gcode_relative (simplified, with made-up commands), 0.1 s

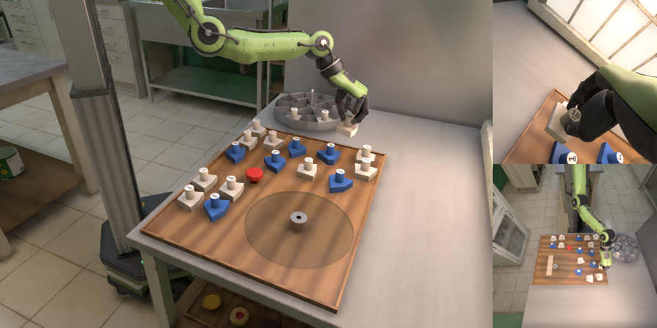R 590 -441 127, -1 -4 -100, 76 -65 2, 15, tips 15 33 124, 24 63 125, 6 63 125, -10 43 56. Base. Camera 53 -1211 568, 24 80 -56, 96 -29 -1

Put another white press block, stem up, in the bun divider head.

G91 G1 X0.0 Y0.0 Z0.0 A0.0 B0.0 C0.0 S0.3
M100 (base) 0.0 0.0 3.2
